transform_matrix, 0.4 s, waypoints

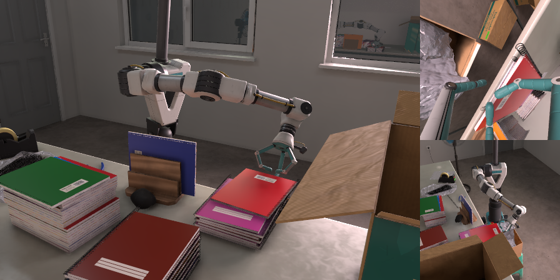R 676 -51 831, 13 -66 -74, 15 -73 67, 19, tips 0 -15 199, 14 8 146, -14 7 146. Base. Camera 1314 -1098 1464, -62 69 -36, 74 67 1
matrix: 0.980 0.149 0.131 0.676 0.198 -0.725 -0.659 -0.051 -0.003 0.672 -0.740 0.831; gripper: 0.019; thumb: 0.000 -0.015 0.199; index: 0.014 0.008 0.146; middle: -0.014 0.007 0.146
base: 0.000 0.000 0.000

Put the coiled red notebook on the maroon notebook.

matrix: 0.981 0.142 0.136 0.687 0.196 -0.726 -0.659 -0.100 0.005 0.673 -0.740 0.832; thumb: 0.000 -0.016 0.199; middle: -0.014 0.008 0.146
